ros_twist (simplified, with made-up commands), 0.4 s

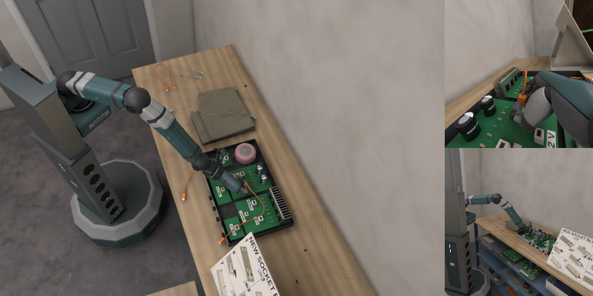R 246 -770 41, 63 -49 -60, -54 -83 12, 0, tips 18 36 105, 19 57 106, 6 44 72. Base. Camera -394 -1105 1410, 44 33 -83, 60 -80 0

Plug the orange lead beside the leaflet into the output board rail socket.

twist: {linear: {x: 0.000, y: -0.001, z: 0.056}, angular: {x: 0.00, y: 0.00, z: 0.00}}
gripper: {position: 0.000}
thumb: {thumb_x: -0.001, thumb_y: -0.004, thumb_z: 0.004}
index: {index_x: -0.001, index_y: 0.001, index_z: 0.005}
middle: {middle_x: 0.000, middle_y: 0.000, middle_z: -0.011}
cmd_vel: {linear: {x: 0.000, y: 0.000}, angular: {z: 0.000}}
